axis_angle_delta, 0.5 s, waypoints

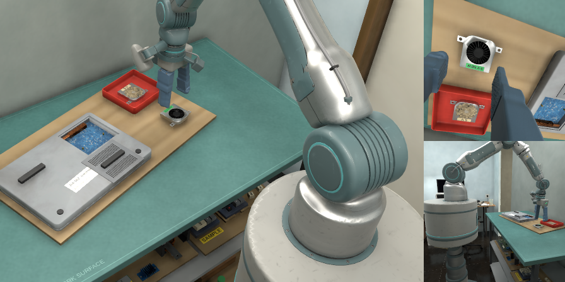R 614 -88 879, -2 9 -100, -22 97 9, 64. Base. Camera -282 661 1818, 51 -53 -67, -66 -75 9

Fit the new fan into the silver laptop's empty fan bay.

position: -0.2 0.1 -4.5; rotation: -0.32 0.93 0.17 0.2
base: 0.0 0.0 0.0
